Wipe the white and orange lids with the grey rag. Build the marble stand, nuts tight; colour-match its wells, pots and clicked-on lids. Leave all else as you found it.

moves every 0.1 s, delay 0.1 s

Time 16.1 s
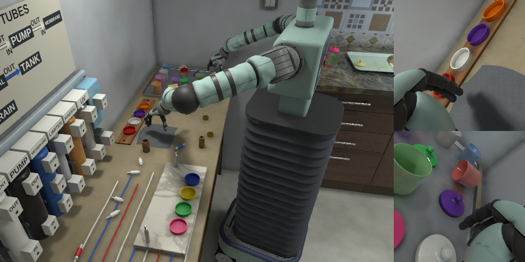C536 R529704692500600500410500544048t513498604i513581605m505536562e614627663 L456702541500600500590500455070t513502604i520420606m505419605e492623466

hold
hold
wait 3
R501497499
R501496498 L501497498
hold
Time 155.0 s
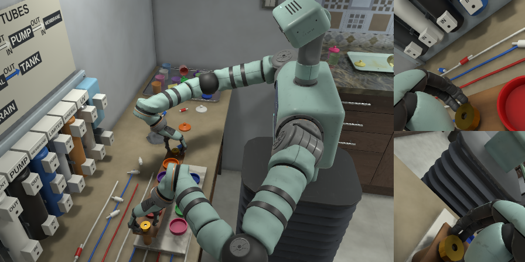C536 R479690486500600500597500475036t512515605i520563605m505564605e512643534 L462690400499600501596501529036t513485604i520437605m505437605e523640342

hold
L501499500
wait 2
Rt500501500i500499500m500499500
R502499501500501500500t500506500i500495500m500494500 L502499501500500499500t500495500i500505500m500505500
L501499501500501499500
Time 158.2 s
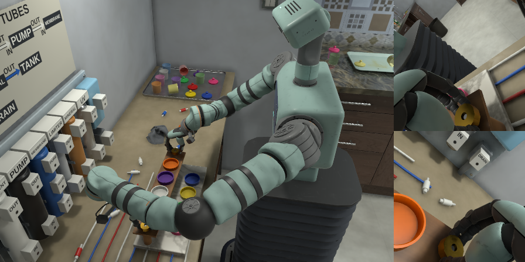C536 R479691486500600500410500543022t512521604i520556605m505555605e532674539 L461691400501600501401501489021t513479604i520444605m505445605e499637364

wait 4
L502498501500500500500
hold
hold
hold
R501498501500499500500t502513497i499494499m500495499 L502497500499498501500t501489497i499505498m500504498
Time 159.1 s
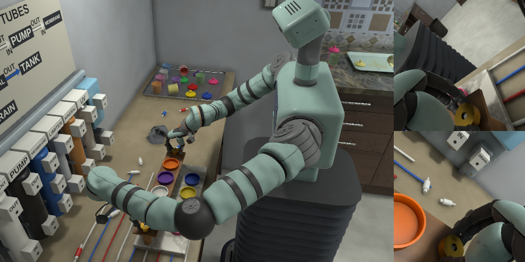C536 R479691486500600500410500543022t512521604i520556605m505555605e532674539 L461691400501600501401501489021t513479604i520444605m505445605e499637364

R501498501500497500500t500502500i500499500m500499500 L502497499499497501500t500498500i500501500m500501500
R501498501501495500500t500499500i500501500m500501500 L502497499499495500500t500501500i500499500m500499500
R501498501500491500500t500499500i500501500m500502500 L501497499499490500500t501501500i500498500m500498500
R502499501500473499500t499499500i500502500m500502500 L501498500500472500500t501501500i500498500m500498500
R502499500500453499500t500498500i500503500m500503500 L502498500500453500500t501502500i500497500m500498500e518501477
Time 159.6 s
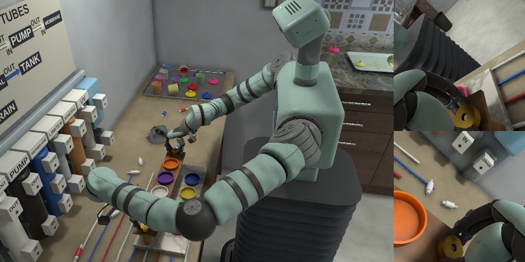C536 R479691486500600500406500535026t512519605i520557605m505557605e531672542 L461691400500600500402500480025t512481604i521443605m505444605e500637363

R502498500499444500500t500495500i500506500m500506500 L502498500500445500500t501505500i500495500m500494500
R502497501499443500500i500506500 L502498500500443501500t500504500
R501497501499443500500t500497500i500503500 L501498500500443501500t500502500
R501498501499443500500t500499500 L500498500500443500500
R500498501498443500500e494488504 L500499500501443500500m501499500
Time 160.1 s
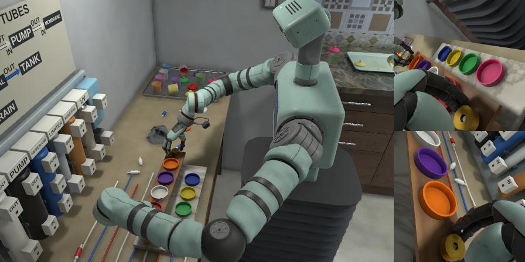C536 R480691486501600502420502440036t512515605i520564605m505563606e534660563 L462691400500600499464499407035t513486604i521437605m505437605e514636347

R499498501498444499500 L501498500501444501500
R500498501499448499500 L501498500500447501500
R501497500499452500500 L501498501500452501500
R501498500499455500500 L502498502501455501500
R501499501500456500500 L503498502501456501500
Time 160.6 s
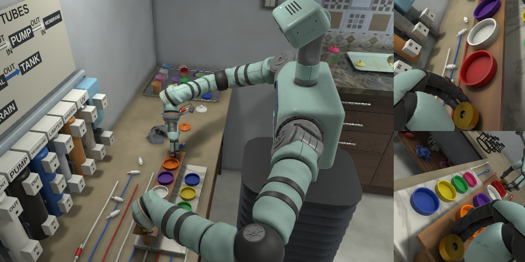C536 R479691486500600501508501400037t512514605i520564605m505563606e527653559 L461691399501600498560498420036t513485604i521437605m506437605e528624337

R502498501500456500500 L502498501500456500500
R502498500500452500500 L500497501500451501500
R501499500500448500500 L500497501500447501500
R501498500500455500500 L500497500500455502500
R501498500501468500500 L500498500499467501500
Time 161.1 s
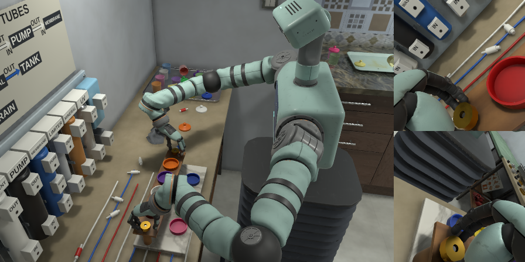C536 R479691486500600500584500446037t512514605i520564605m505563606e515645541 L462691400501600500600499498036t513485604i521437605m506437605e525630338

R501498501501482501500 L501498501499481500500
hold
hold
hold
hold
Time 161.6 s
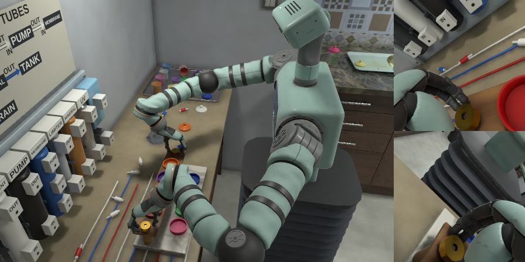C536 R479690486500600500597500474037t512514605i520564605m505563606e512642534 L461691400500600500596500529036t513485604i521437605m506437605e521635342

hold
R502499500
hold
R502499501
hold
hold
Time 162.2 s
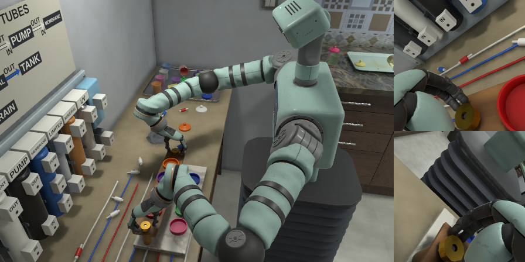C536 R479691486500600500597500474037t512514605i520564605m505563606e512642534 L461691400500600500596500529036t513485604i521437605m506437605e521635342

Rt501503500i500498500m500497500 Lt500498500i499502500m500502500
R501499501500501500500t501506500i500495500m500494500 L501498501500501500500t500495500i499504500m500505500
R501499501500504500500i500495500 L501498501500504500500i500504500
R501498501500507500500t500505500i500495500m500494500 L502498501500507500500t500496500i500504500m500505500
R502498501500515500500t500505500i500495500m500499500 L502498501500515501500t500496500i500504500m500505500
R502499501500525500500t500506499i499497500m500496499 L502499501500525500500i500504500
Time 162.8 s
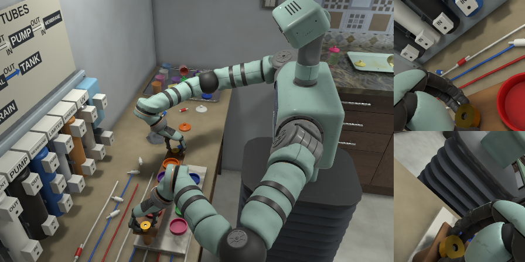C536 R479691486500600501595500468027t513520605i520559605m505559606e512643535 L461691400500600500597500524027t513481604i520441605m506441605e521634341

R501499501500538500500t502517495i499493498m500491496 L502499501500538500500t500496500i500499500m500499500
R502498501499547500500t504528489i498488496m500486494e520520534 L502499502501547499500t501486496i499507498m499507497
R502498502499548501500t505530488i498486495m500486494 L503499502501549499500t502472489i498515495m499515493
R502498501500546501500t505531487i498485495m499485494 L502498501501546501500t504464482i497521492m499521490
R502498501500545500500t505529488m499485494 L501498500500544501500t505466483i498520493m500520491
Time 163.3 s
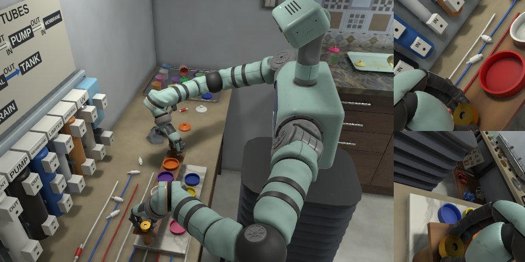C536 R479691486500600501558501418021t511522604i520556605m505556605e521650551 L462691400502600499592498461023t513477604i520442605m505442605e529624336

R502498501499545500500t505527490i498486496m499487495 L501497501500545501500i498520493m500520491
R502498501499547501500t505522492i498489497m500489496 L501497502500548500500t504469486i498519494m500518493
R502498501500550501500t504519494i498490498m500491497e518507518 L502497502501551500500t504472488i497517495m498516494
R502499501500552500500t503516495i499491498m501492497 L503497502501553500500t503475490i497514496m499514495
R502499500499553500500t502514496i499492498m501493498e507510501 L503497502501553500500t503480493i498511497m499512496
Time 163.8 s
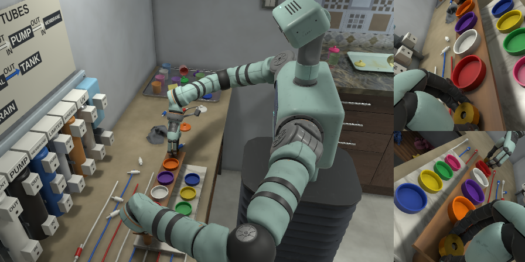C536 R479691486500600501463501407021t513522604i520557605m504556605e532655564 L461691399500600499519499402021t513477604i521443605m505443605e523629340

R502499500500553501500t502513497i499493498m500494498 L503497502500553500500t502485495i498509497m500509496
R503499500500553501500t502513497 L503497502499553501500t502488496i499507498m500508497
R502498500500553501500 L503498501499553501500t502488497m501507497
R502499500500553500500t503515496m500494498 L502497501499553500500t502485496i499507498
R502498500501549501500t503516496i499492498e490519458 L502497501499549500500t502480494i499509498m500509497
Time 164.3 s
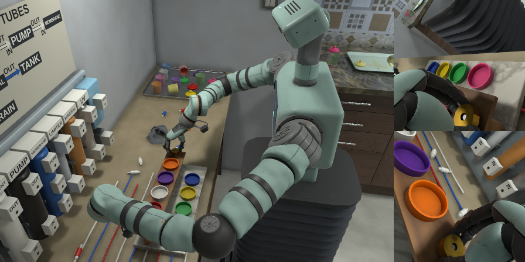C536 R479691486501600500402501481022t512521605i520557605m505556605e531661559 L461691400500600501427500432022t513479604i520444605m505444605e507637354

R501498500502539501500t503517495m500493498 L502497500499539500500t503476492i499511497m499511496
R501498500501527500500t503518495 L502497500499526500500t502475491m499511495
R502498500501513500500t503517495 L502497501499513500500
Lt502476492m500510496
L502497500499500501500t502478493
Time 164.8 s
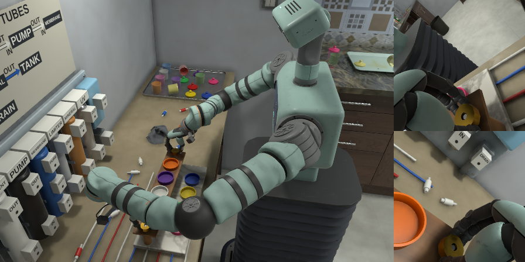C536 R479691486500600500409501542022t512521605i520556605m505555606e529669542 L461691400501600501401501488021t513479604i520444605m504445605e499636364

Lt501479493i498510497m501508496
Rt503515496i499493498m500494498 Lt501481495i498509498m501508497
Rt502509498i499496499m500496499 Lt501488497i499505498m500505498
R501498501500499500500t500502500i500499500m500499500 L502497500499499500500t500498500i500501500m499501500
R501498501500497500500t500499500i500501500m500501500 L502497500499497500500t500501500i501499500m499500500
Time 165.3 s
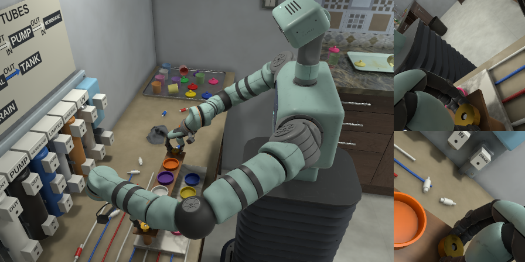C536 R479691486500600500409500542022t512521605i520557605m505556606e529669542 L461691400500600500401500488022t513479604i520444605m505444605e499636363

R501498501500495501500t500499500i500502500m500502500 L502497500500495500500t500501500i500499500m500499500
R502498501500486500500t500499500i500502500m500502500 L502498500500486500500t501501500i500498500m500498500
R502499500500466499500t500498500i500503500m500503500 L502498501500466500500t501502500i500497500m500498500
R502499500499450500500t500495500i500506500m500507500 L502498501500450500500t501505499i500494500m500493499
R502498501499444500500t500496500 L502498500500444500500
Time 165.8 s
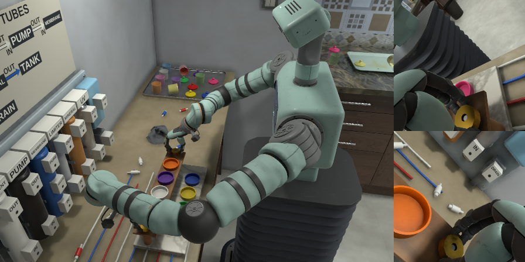C536 R479691486501600501401501516028t512519605i520560606m505558606e529665550 L461691400500600499408500460028t513483605i520441605m504442606e502636360

R502498501499442500500i500503500 L501498500500443500500t500502500i500497500m501496500
R501498501499443500500 L501498501501443501500
R500498501499444500500 L501499501501443501500
R500498501499444500500e492488500 L500499500501443501500
R500498501499445499500 L500498500500445501500
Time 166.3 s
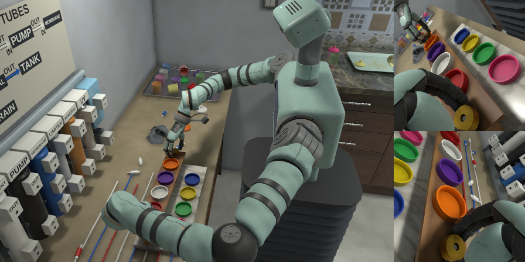C536 R480691486500600502439502420037t512515605i520564606m505564606e533654566 L462691400500600499491499400036t513486604i520437605m505437605e519633343

R500498501499449499500 L501498501500450501500
R500498501499453500500 L502498501501453501500t499500500
R501498501499455500500 L503498502501455500500
R502498500500456500500 L503498502501457500500e503506499
R502498500500455500500 L501498502500455501500
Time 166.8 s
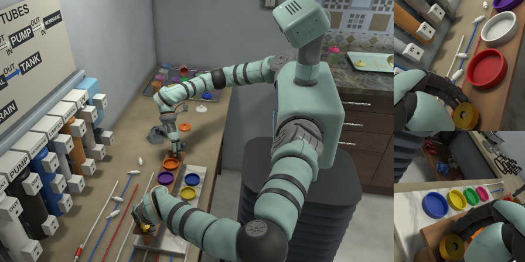C536 R479691486500600500530500405037t512515605i520564606m505564606e523650556 L462691400501600499576498435036t513485605i520437605m505437606e528622336

R502499500500450500500 L500498501500449501500
R501499500500449500500 L500497500500448502500
R501498501501459500500 L500497500500458502500
R501498501501472500500 L500497501499472501500
R502499501501486500500 L501498502499486500500
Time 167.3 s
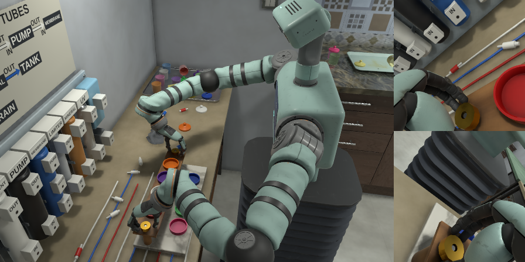C536 R479691486500600500593499462037t512515605i520564606m505564606e513642537 L461691400500600501599500517036t512486605i520437605m505437606e523633340

hold
L502498501
hold
hold
Rt500503500i500498500m501498500 Lt500498500i500501500m500502500
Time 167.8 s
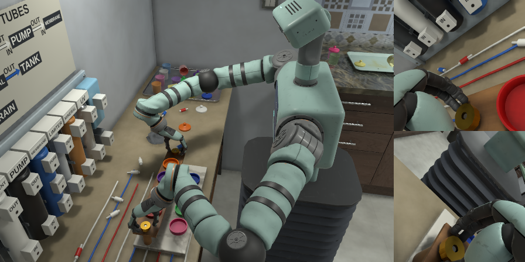C536 R479691486501600500597500474037t512515605i520564606m505564606e512641534 L462691400500600500596500529036t512486605i520437605m505437606e521636342

R501498501500501501500t500507500i500494500m501494500 L501499501500501500500t500495500i500505500m500506500
R501498501500504501500 L501499501500503500500t500495500
R501499501500508500500t500506500i500494500m500494500 L502498501500507500500t500495500i500505500m500506500
R502499501499515500500t500502499i500499499m500498499 L502498501500516500500t500495500i500505500m500504500
R502498501499525500500t502513496i499494498m499493497 L501498501500525500500t500496500i500502500m500501500
R502499501500538500500t503526491i498489497m499488495 L502498501500537499500t500493498i499504499m500504498
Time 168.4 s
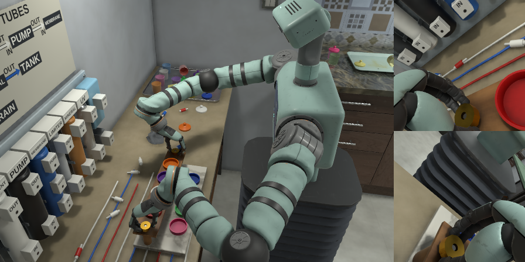C536 R479691486500600501594500465026t512521605i520558606m506559606e513642537 L461691400500600500598500520026t513480605i520441605m505442606e523634340

R502499501500547500500t506536484i498483495m499484493 L503499501500547499500t502478493i498511497m500512495
R502498501500548500500t506537482i498482494m500484493 L503499501500549500500t504467486i497518494m499518492
R502498501499546501500i498482494m500484493e522516532 L502498501501546500500t504469486
R502498501499545501500t506533484i497483494 L502498501501545500500t504471487i498517494
R502498501499546500500t506530487i497485495m499486495 L501498501500545501500t504473489i499516495m500515494
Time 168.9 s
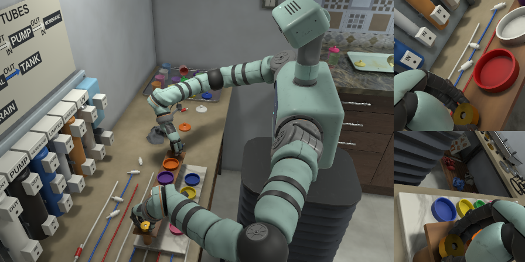C536 R479691486500600501535501406020t511523604i521556605m506556605e522650555 L461691400501600499579498439021t512477604i519442605m504444605e529623336

R502498501500547500500t506523491i497488497m499489496 L501498501500547501500t503478492i499514496m501513495
R502498501500549500500t506519494i498490498m499491497e516504518 L502498501501550500500t502480493i499512497m501511496
R502499500499552500500t505515495i498492498m499493497 L502498502501553499500t502483494i499510497m500509496
R502499500500553501500t503513496i499493498m500494498 L503497502500554500500t501486496i499509498m500508497
R502499500500553501500t503512497m500496499e501513491 L503497501500553500500t502487496i499508498
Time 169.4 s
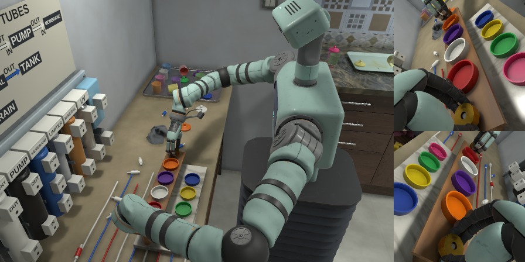C536 R479691486501600501455501411021t513523604i520558605m505557605e532653567 L461691400500600500509500400021t512477604i520443605m505444606e520633342

R502499500500553501500t502515496i499492498m500495499 L503498501500553500500t502486496
R502499500500553500500t503521493i498490497m500492497 L503498501499553500500i499507498
R502499500500554500500t503523492i498489497 L502497501499553501500t503483495i499507498
R501498500501550501500t504523492 L502497500499549501500t503480494i499508498m500509497
R501498500502539501500t504524492i498489497m499491497 L502497500499539500500t503479493i499509497m500509496
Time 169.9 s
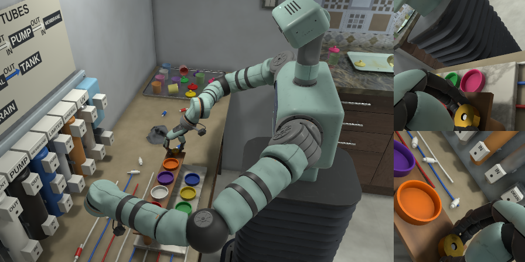C536 R479691486501600499400501502022t512522604i520557605m506556605e529660556 L461691400500600501414500448022t512479604i520444605m505444605e504637358

R501498500501526501500 L502497500499526500500t503478493m500510496
R501498500501513500500t504523492m499492497 L502497500499512500500m500509496
Li498509497
R501498501501500500500t504521493i499490497m500493497
Lt502480494
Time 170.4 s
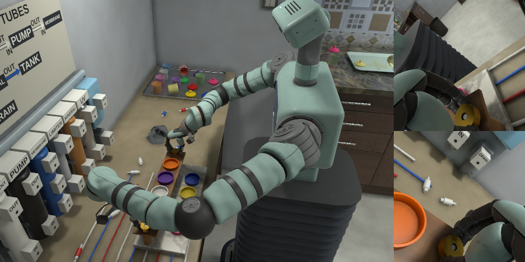C536 R479691486500600500410500543021t512522604i520556605m505555605e526664545 L461691400500600501401501488022t512479604i520444605m505445605e499636364

Rt502513497i499494499m500496499 Lt501488497i499505499m500505498
R500498501501498500500t500502500i499499500m500499500 Lt500498500i500501500m500501500
R500498501501497500500t500499500i500501500m500501500 L502497500499497501500t500501500i500499500m500499500
R501498501500495500500t500499500i500502500m500502500 L502498500499494500500t500501500i500499500m500499500
R501499500500485500500t500499500i500503500m500503500 L501498500499485500500t500501500i500498500m500498500
R501499501500466500500t500499500i500503500m500503500 L501498501499465500500t501502500i500497500m500497500
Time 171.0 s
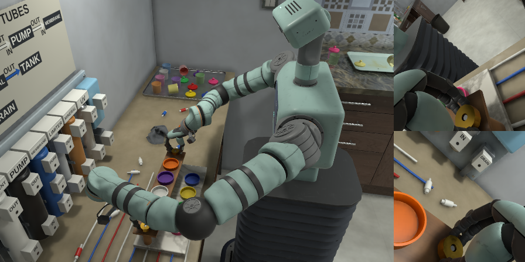C536 R479691486500600500408500539026t512519605i520558605m505557605e526663546 L461691400500600500401500484026t512481605i520443605m505443606e499636363

R502499501500450500500t500495499i500505500m500506500 L502498501500450500500t501505500i500494500m500493500
R502498501500443500500t501495499 L502498500500444500500i500496500
R502498501500442500500t501497500m501504500 L502498500500443501500t500502500i500497500m500496500
R501498501499443500500 L501499500500443501500
R500498501499443500500 L501499500501442501500
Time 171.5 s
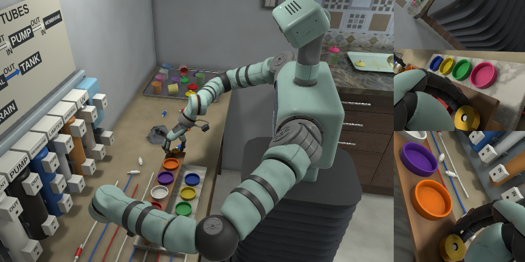C536 R479691486501600501407501463035t512515604i520563605m505563605e531656564 L462691400501600499441500419036t513485605i520437605m505436606e511637349

R500498501499443500500e493489500 L501498500501443501500
R500497501499445499500 L501498501501445500500
R500497501499450499500 L501498501501449500500
R501498501499453500500 L502498501500453501500
R501499500499455500500 L502498502500456501500
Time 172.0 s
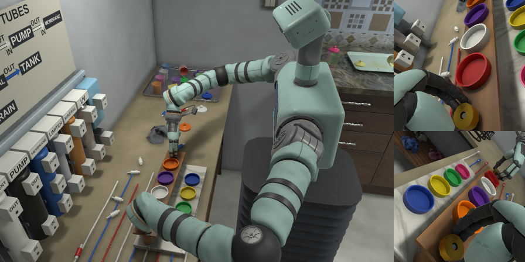C536 R479691486500600501496501400036t513515605i520563605m505564605e527649563 L461691399501600499550498414036t512485605i520437605m505436606e527626337

R501498500500456500500 L502498503501457501500e503507499
R502498500500455500500 L502499501501455501500
R502498500500450500500 L501498500500449501500
R501499500501449500500 L500497500500448501500
R500498501501459501500 L499497501500458501500
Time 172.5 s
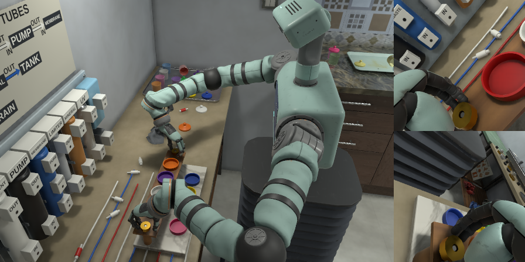C536 R479691486500600499575499434036t513515605i520563605m505564605e516645545 L462691400501600500599499484036t512485605i520437605m505436606e527629337

R501498501501472501500 L500498501499471501500
R502498501501486500500 L502498501499486500500
L502498501499496500500
R502498501500500501500 L502498501
hold
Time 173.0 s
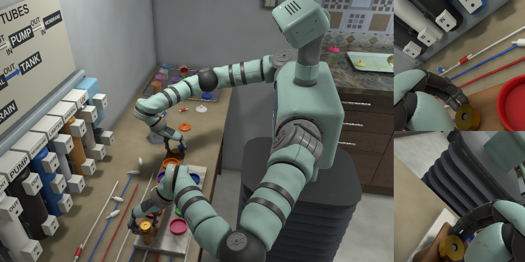C536 R479691486501600500597500474036t513515605i520563605m505564605e512640534 L461691400500600500596500529036t512485605i520437605m505436606e521636342

R501499501500500500500
hold
hold
R502499500500501500500t500505500i500496500m500496500 Lt500495500i500504500m500505499
R502499501500502500500t500506500i500495500m500495500 L502498501500501500500t500494500i500505500m500506499
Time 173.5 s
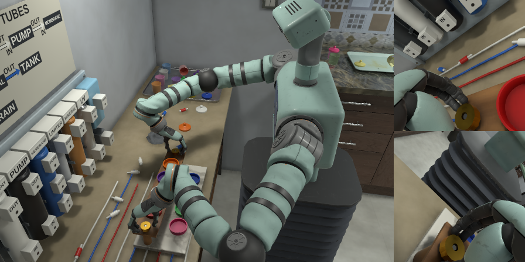C536 R479691486500600500597500474036t513515605i520563605m505564605e512640534 L461691400500600500596500529036t512485605i520437605m505436606e521637342

R502498501500504500500t500506500m500495500 L501498501500504500500t500494500i500505500
R501498501500507500500t500505500i500495500m500495500 L501499501500507500500t500495500i500505500m500505500
R501499501500515500500t500505500i500495500m500495500 L501499501500515500500t500499500i500501500m500500501
R501499501500525501500t501512497i499495499m500495498 L501498501500525500500t501487497i499506499m500505499
R502499501500537501500t503523492i499490497m499490496 L502499501500538500500t502477492i499511497m500510496
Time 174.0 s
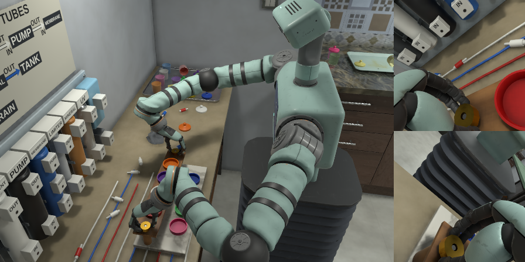C536 R479691486500600501592500461025t512521605i520558606m506558606e513641537 L461691400500600500599500516025t513480605i520442606m505442605e523635340

R502499502499547500500t504531487i498486495m499487494 L502499501500548499500t503472489i498514495m500513494
R501499501499549500500i498486495 L502498501500549499500t503472488i498515495m499514494
R502498501499547500500t505530487i498484495m500485494 L502498501501547500500t504468486i498519494m499517493
R502498501499546500500t505528489i498484495m500486495 L501498501501546501500t504469486i498518494
R502498500499546500500t505526489i498485495m500487495 L501498501500546501500t505471488m500516494
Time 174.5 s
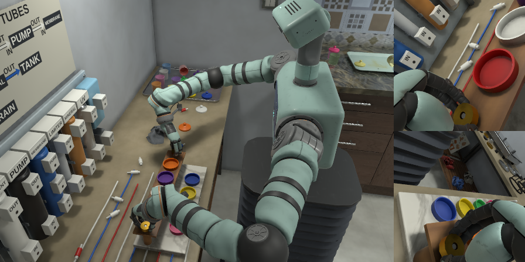C536 R479691486500600501533501406021t512524604i520557605m505557605e522648556 L462691400502600499579498438021t512476604i520443605m504443605e529624336

R502498501500547501500t504523491i498487496m499489496e518504522 L501498501500548500500t504474490i497514496m500513495
R501499501500550500500t504520493i498489497m499491496 L502498502501551500500t503478492i498512497m500511496
R502499500500552500500t504518494i498490497m499492497e511504510 L502498502501553500500t502480493i499511497m500509496
R502499500500552501500t503517495 L502498502500554500500t502483495i499510498m501508497
R501499501499552501500t503516495i498491498m500493498 L502498502500553500500t502485495m501507497
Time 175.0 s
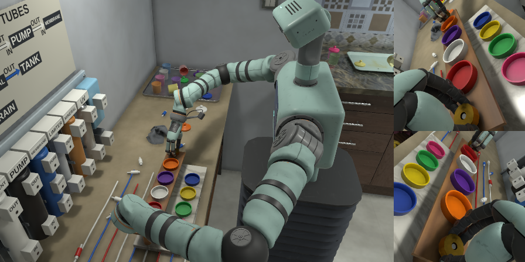C536 R479691486500600501444501417022t512523604i521557605m505556605e531650567 L461691400500600500497500400021t512477604i520443605m504444605e520633342

R501499501499553500500t503518495 L503498502500553500500t502485496i499509498
R501499500500554500500t503520494i498490498m500493498 L503498501499554500500t502486496i499508498m500506498
R501499500501554500500t503521493i498489497m500492497 L502498501499554500500t502484496i499507498
R501498501501548501500 L502498501499548501500
R501498501502538501500t503520493 L502498501499538501500t502482495m500506498
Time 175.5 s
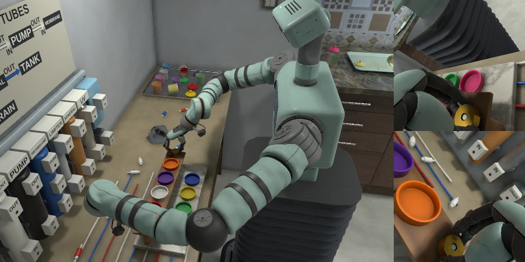C536 R479691486501600499400501504022t513522604i520557605m505556605e527657556 L461691400501600501413501450022t512479604i520444606m505444605e503638358

R500498500502525500500 L502498501499525500500i499508498
R500498500501511500500t503519494i498490497m500494498 L502498501498512500500i499508497m500507497
hold
hold
Lt502479493i498510497m500508497
